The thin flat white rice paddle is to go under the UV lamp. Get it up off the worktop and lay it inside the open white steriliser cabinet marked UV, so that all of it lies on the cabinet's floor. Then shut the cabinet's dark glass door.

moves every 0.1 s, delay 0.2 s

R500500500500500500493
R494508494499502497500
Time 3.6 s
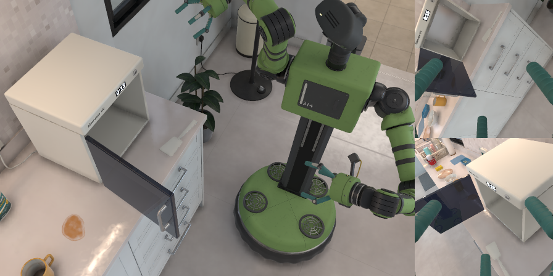C554 R488705517422535448439474575102e555679481 L582756403431539561572543554102e669775398

R485519484497506493489
R476534474495510488500
R470546468495514485492
R469556468495516483500
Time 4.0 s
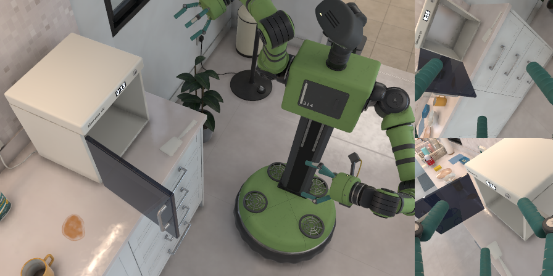C554 R485709514422538451441479578088e553682476 L582756403431540561572543554102e669775398

R471562471496517482491
R476567476496517481500
R479570481496516481490
R483572483496514480500e483539473
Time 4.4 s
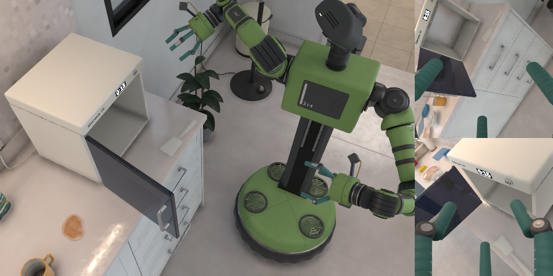C554 R475726505422550462452493588072e547695462 L581756403431540561572543554102e669775398

R486573484495510481489e481534481
R489574483493506480500e477528489
R493575482491503480490e472524496
R497575483490499481500
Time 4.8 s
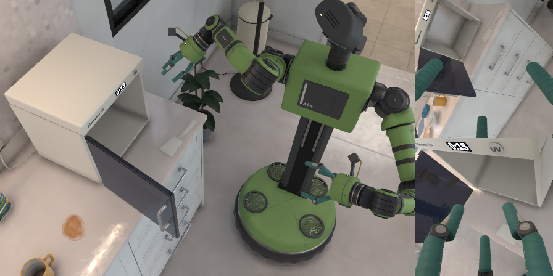C554 R470748499430563468463506593053e541706455 L582756403431540561572543554102e669775398

R501575486490497483495
R506575491491494486500
R510574497492493489500
R513573503493492492500e449528521
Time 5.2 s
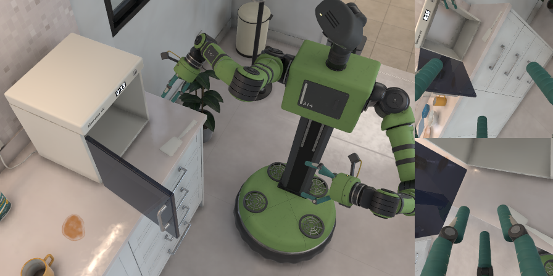C554 R470771495443572460464522591040e530713456 L582756403431539561572543554102e669775398

R516573508494492495497e447533526
R518572512494491497500
R519571515495491499500e446542537
R519566516495491500500e449537544
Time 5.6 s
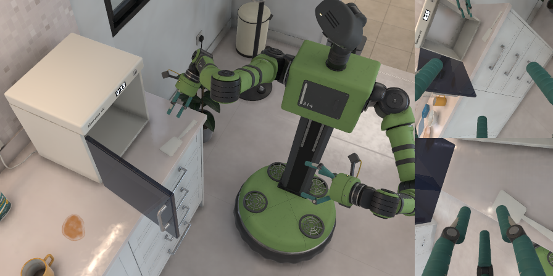C554 R474794496452573450459531585037e514722463 L582756403431539561572543554102e669775398

R518560516495492500500e455534547
R514546513e468527537
R509528508498496500500e481518524
R505513503
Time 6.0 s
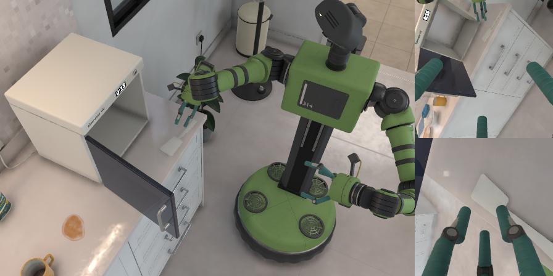C554 R479813501457570443451536580037e500733476 L581756403431540561572543554102e669775398

hold
hold
hold
R499502500
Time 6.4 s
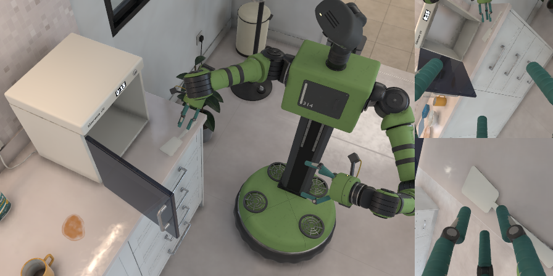C554 R481816501458569441450536579037e498736479 L582756403431539561572543554102e669775398

R496512494
R493522489
R493529487
R494529490500500500487
R496523494
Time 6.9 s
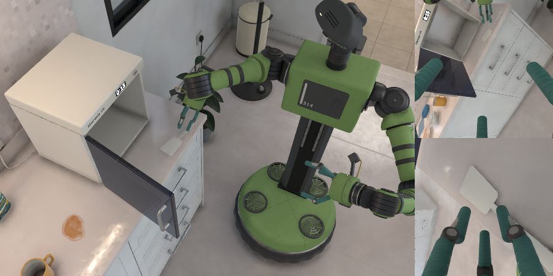C554 R479820500458569441450536579037e498738478 L582756403431539561572543554102e669775398

R498516498500500500483
R500510499
hold
hold
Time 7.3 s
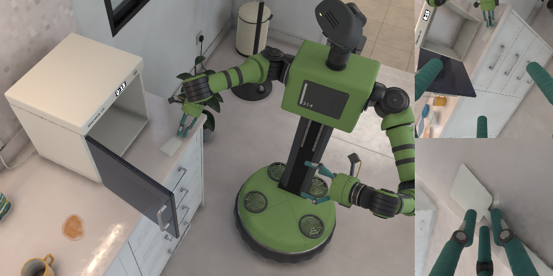C554 R478827498458569441450536578020e497741479 L581756403431540561572543554102e669775398

hold
R500504500501500499490
R500504500501500499490
R499503500501500500492
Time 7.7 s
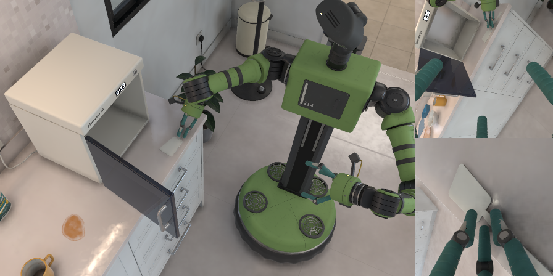C554 R478827498458569441450536578017e497742479 L582756403431539561572543554102e669775398

R499503500500500500493
R499503500500500500493
hold
hold
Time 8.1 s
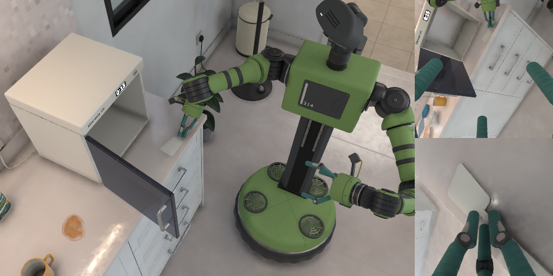C554 R478827498458569441450536578014e497742479 L582756403431539561572543554102e669775398

R499503500501500499500
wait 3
R488497497500499500500
R475492492
R456486483500497500500
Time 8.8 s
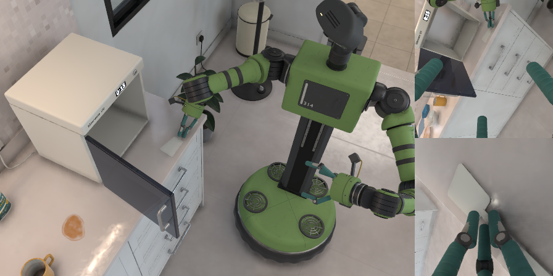C554 R478827498458569441450536578014e497742479 L582756403431539561572543554102e669775398

R445482475
R436480471500499501500
R431481469500502501500
R427483471500508501500
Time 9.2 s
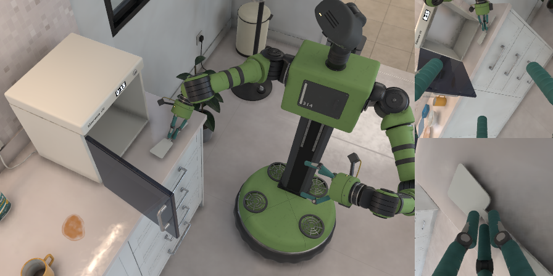C554 R464823492460569440448537577014e499737476 L581756403431539561572543554102e669775398

R424486473500513500500e504489497
R423488476500519501500
R423490479500523501500
R425493483500526501500
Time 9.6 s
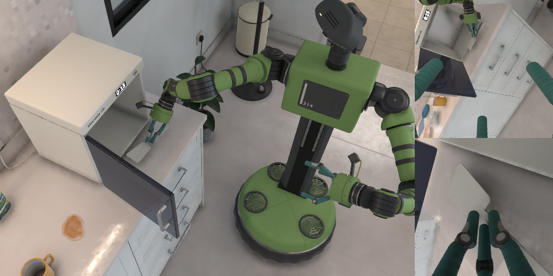C554 R441819483454569444455536582014e501733474 L581756403431540561572543554102e669775398

R427496487500527501500
R428500492500528501500e493515506
R428504497500528500500e490521512
R431507505499525501500e487532517
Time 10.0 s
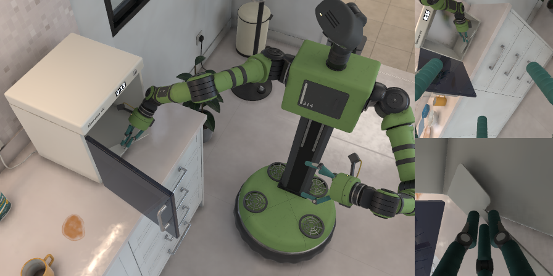C554 R419817478441569458478536591014e501736474 L582756403431539561572543554102e669775398

R438511512499521501500e486545520 Le500501500
R451513517500515501500e489546520
R466513518500509501500
R480510514
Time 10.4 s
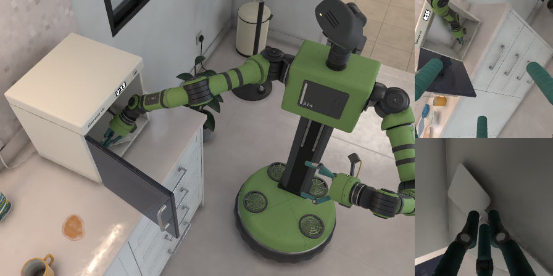C554 R399820480433569473500536593014e496746480 L581756403431539561572543554102e669775398

hold
hold
hold
hold
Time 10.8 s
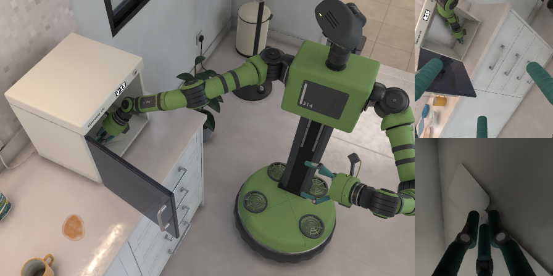C554 R394822483432569475503536593014e495752484 L581756403431540561572543554102e669775398

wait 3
R500501501
hold
hold
R500502500500500500510
R500502500500500500509
hold
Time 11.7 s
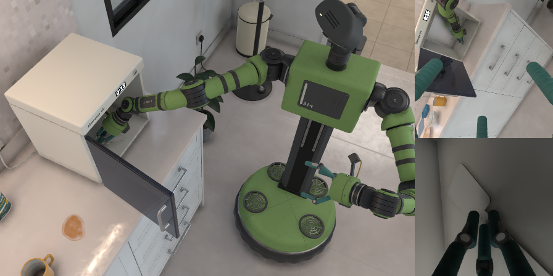C554 R394822484432569475503536593014e495753484 L582756403431539561572543554102e669775398

R500503500
hold
hold
R510493497500499499503
R521482492500498498508
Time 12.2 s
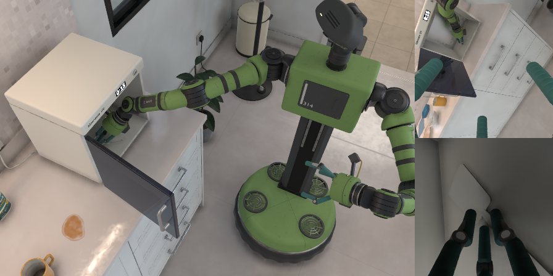C554 R394822484431568475503537593022e495753484 L582756403431539561572543554102e669775398

R535472480501497497500
R544465469501495497506
R550465459501494496500
R552468454501493496507
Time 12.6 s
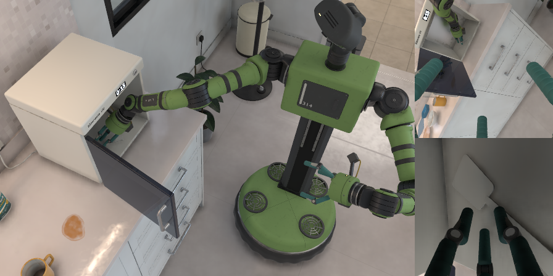C554 R402816479433570474501536593036e499744475 L581756403431540561572543554102e669775398

R551471450501492496500e540460462
R551474448502492495506e542462466
R551473447502492495500e543464470
R551473447502491495508e544466474
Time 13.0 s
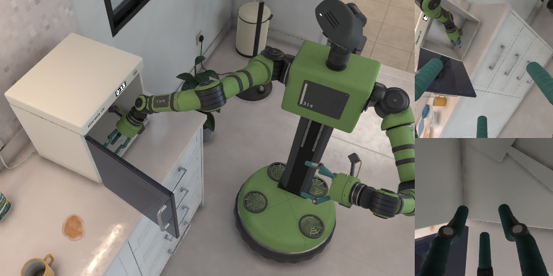C554 R417807465438573470495535594048e511732463 L581756403431540561572543554102e669775398

R551471448501490495500e544467479
R550468449501488495508
R550465451501487494500
R549460454501485493508
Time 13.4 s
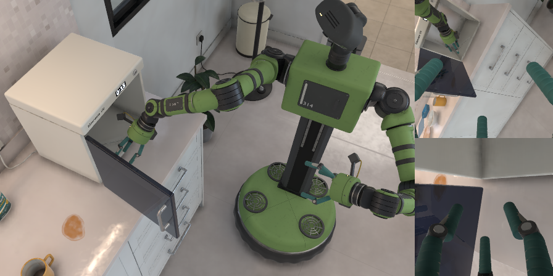C554 R433799450445576465488534593063e524722456 L582756403431539561572543554102e669775398

R548456457501484493500
R546451461501482493509
R544447465501481492500e529467506
R542443469501479492510e523468510
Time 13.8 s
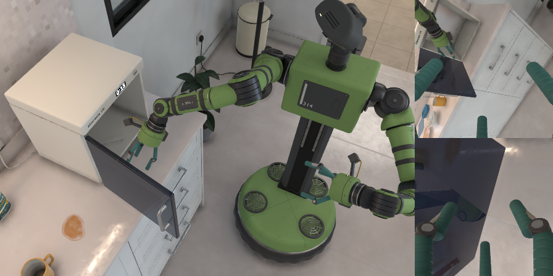C554 R447786436456580458475534591079e536712453 L582756403431539561572543554102e669775398

R540440471501478492500e518469513
R538439472502477492509
R536441467503478492500
R533447459504479492505
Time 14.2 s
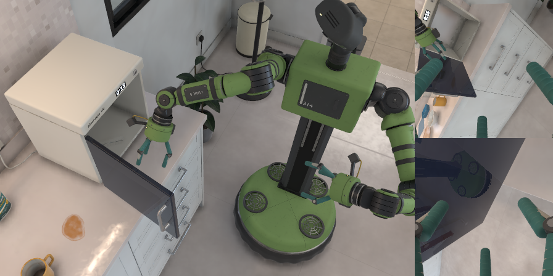C554 R458771428471583452461536585092e542705455 L582756403431539561572543554102e669775398

R528460448505482494500
R522474440505486496500
R515491438504491497500
R508502442503496499500
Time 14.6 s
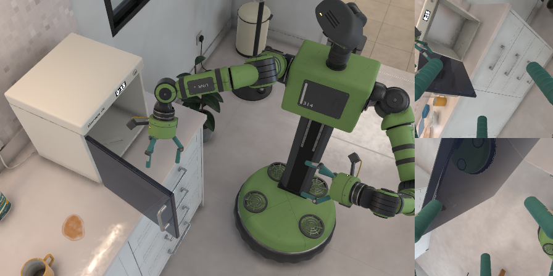C554 R469755413489587452445535576101e543702457 L582756403431539561572543554102e669775398

R504507459
hold
R500502491500500500500
hold
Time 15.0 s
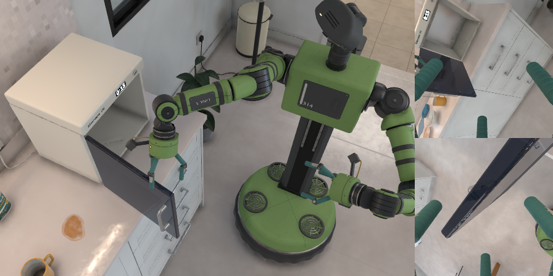C554 R471756398491589454443533575101e540708454 L581756402431539561572543554102e669775398

hold
hold
R500501499
hold
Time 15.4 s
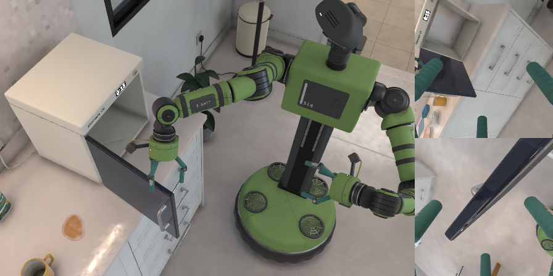C554 R471756398491588454443533575101e539709454 L582756403431540561572543554102e669775398

hold
R500499500
hold
R500499499
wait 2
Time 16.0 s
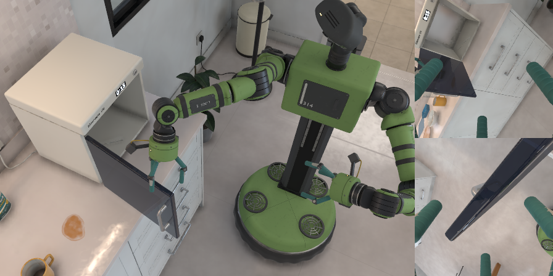C554 R471756397491588454443533575101e539709454 L582756403431539561572543554102e669775398

R500500500
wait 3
Re498494505
hold
R499502499e496491508
R497511497e494498504
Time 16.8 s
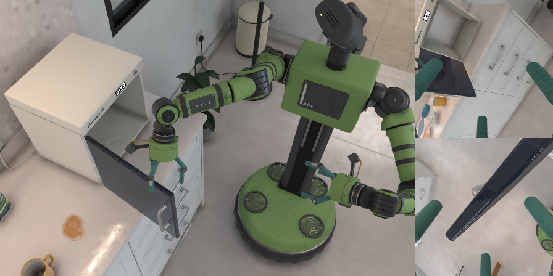C554 R471756397491588454443533575101e539708455 L582756403431539561572543554102e669775398

R496520495
R498528497
R502529503500499500500
R509521514501496500500
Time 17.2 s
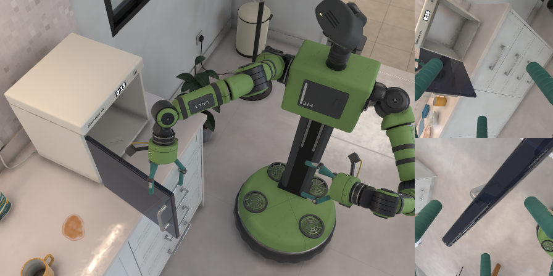C554 R470760396491588454443533575101e537708455 L582756403431539561572543554102e669775398

R517511525502493500500
R523502539504489501500
R528499551505487501500
R530498561505488502500
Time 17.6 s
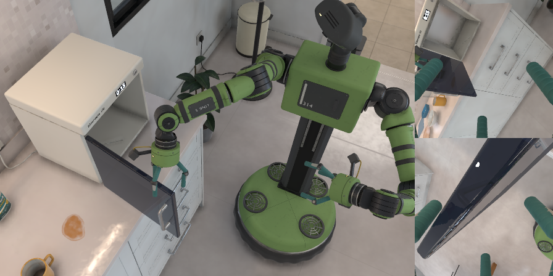C554 R474765402494589455439532572101e541705455 L581756403431539561572543554102e669775398

R530499568504491502500e532467519
R527499572503496502500e530464525
R524500575501502502500e528466528
R520501576499509503500e528469527
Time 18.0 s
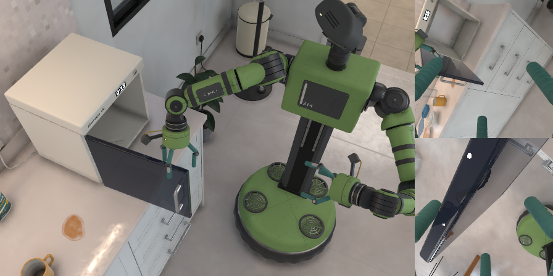C554 R482765421496591458431528566101e551696460 L581756403431539561572543554102e669775398

R515502576498514503500e526474526
R509503575497518504500
R503503574497520505500
R496503574497521507500
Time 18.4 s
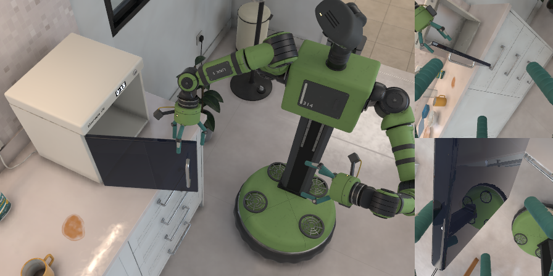C554 R487765444488589457437527573101e559687469 L582756403431539561572543554102e669775398

R490503574498522508500e504489516
R483503573498523509500e496491514
R477503571499523509500e488493514
R470503568500523509500e480493515
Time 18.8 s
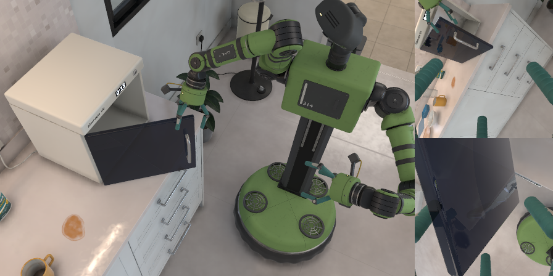C554 R485766466472586458453525584101e561682475 L582756403431539561572543554102e669775398

R465505565501523509500
R461508562501523508500
R459512557500523506500
R457516551499523504500e454504513
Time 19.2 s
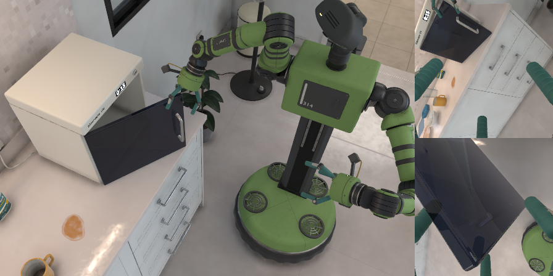C554 R476767486455583466472523593101e553680479 L582756403431539561572543554102e669775398

R457518544498521502500e452507514
R460519537497519500500
R465518529496516499500
R471515522496513499500
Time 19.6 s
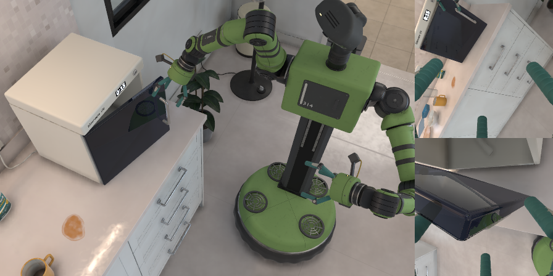C554 R463772500446581476493524597101e539682484 L582756403431539561572543554102e669775398

R477512516496510500500
R483509512497507500500
R488507508497505500500
R492505505
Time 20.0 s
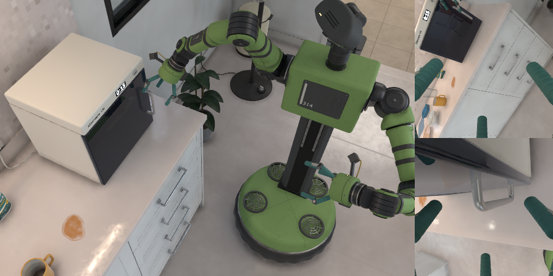C554 R456776506444580479504528596101e531684486 L581756403431539561572543554102e669775398

hold
hold
hold
hold
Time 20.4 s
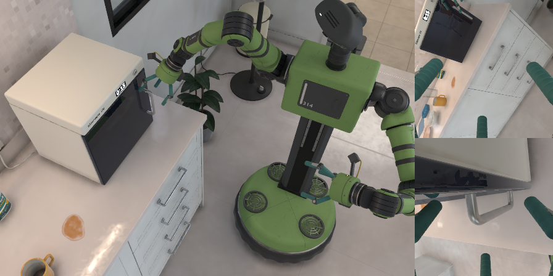C554 R453777507444580479507530595101e527686487 L582756403431539561572543554102e669775398

hold
hold
R499500500
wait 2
R515496491e516494495
R532492483e533489487
R547489476e548486481
R552488475e552488480
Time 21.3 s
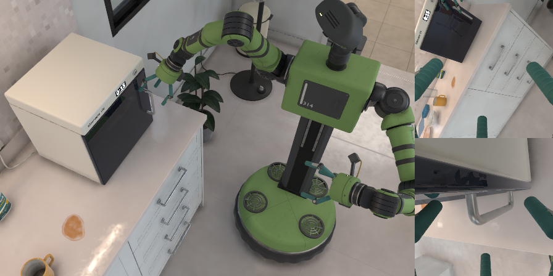C554 R453777507444580479507530595101e528686487 L582756403431539561572543554102e669775398

R540492481e541492485
R523496489
R508500496500500499500
R501501499
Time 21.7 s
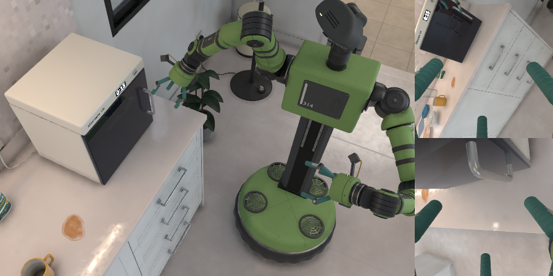C554 R469774500443580480507530595101e544682481 L582756403431539561572543554102e669775398

hold
hold
hold
hold
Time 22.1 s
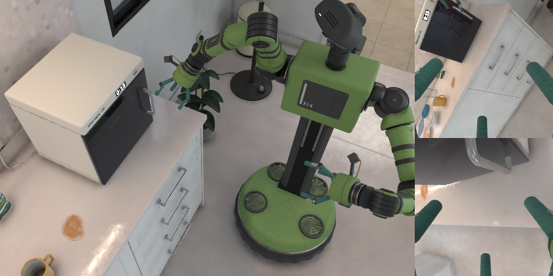C554 R469774499444580479507530595101e545682481 L581756403431540561572543554102e669775398

hold
hold
hold
hold
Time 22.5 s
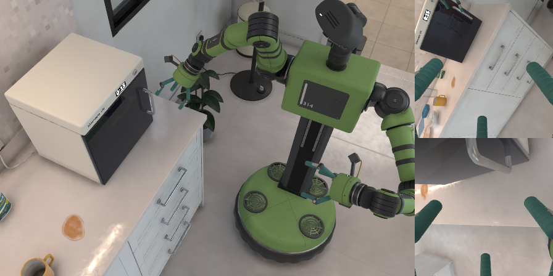C554 R470774499444580479507530595101e545682481 L582756403431539561572543554102e669775398

hold
hold
hold
hold
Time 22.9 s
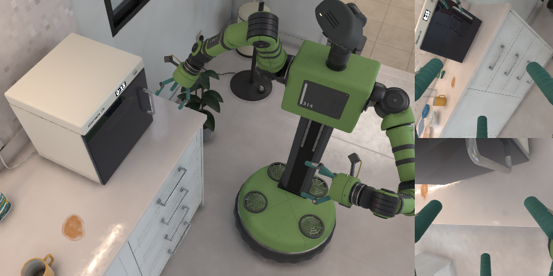C554 R470774499444580479507530595101e545682481 L582756403431539561572543554102e669775398

hold
hold
hold
hold
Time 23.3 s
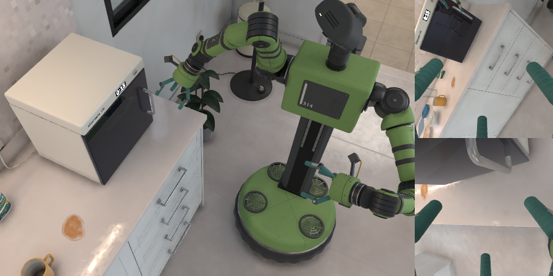C554 R469774499444580479507530595101e545682481 L582756403431539561572543554102e669775398

done
